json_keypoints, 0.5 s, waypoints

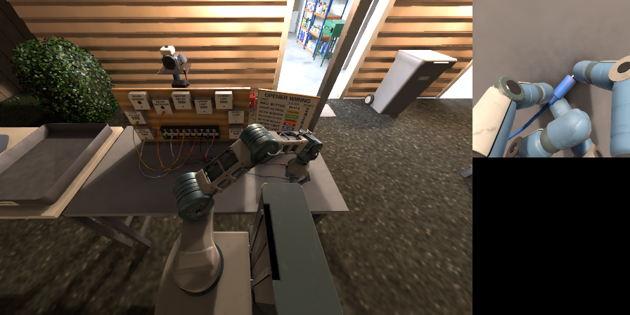R -356 -387 20, 3 0 -100, 25 97 1, 2, tips 0 -9 157, 45 0 158, 0 11 156, 24 0 99. Base. Head -90 48. Camera -60 84 727, 0 -67 -74, -100 0 0
{"arm": {"points": [-359.3, -387.3, 140.2, -358.9, -398.1, 20.1, -353.3, -376.9, 20.3], "thumb": [0.0, -9.5, 156.8], "index": [44.6, 0.0, 157.7], "middle": [0.0, 11.4, 156.0], "ring": [23.8, 0.0, 98.6]}, "base": [0.0, 0.0, 0.000], "head": [-1.570, 0.838]}

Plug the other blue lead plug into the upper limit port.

{"arm": {"points": [-359.4, -387.3, 140.2, -358.7, -397.4, 20.2, -353.4, -377.5, 20.3], "thumb": [0.0, -5.1, 154.7], "index": [40.0, 0.0, 157.4], "middle": [0.0, 6.0, 153.2], "ring": [23.4, 0.0, 98.7]}, "head": [-1.569, 0.838]}
